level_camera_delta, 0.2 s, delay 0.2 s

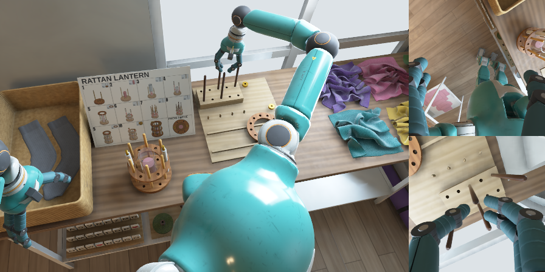R 118 933 890, -15 99 -8, -98 -14 15, 18, tips 0 -18 146, 12 18 147, -12 17 147. L -317 665 219, 0 100 1, 39 -1 92, 126, tips 0 75 145, 12 -74 147, -12 -74 147. Base. Camera 1162, 3 85 52, 100 -4 0

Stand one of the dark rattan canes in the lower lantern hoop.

R500524500500500500501t500500500i500500501m500500500 L500500500 B500500500
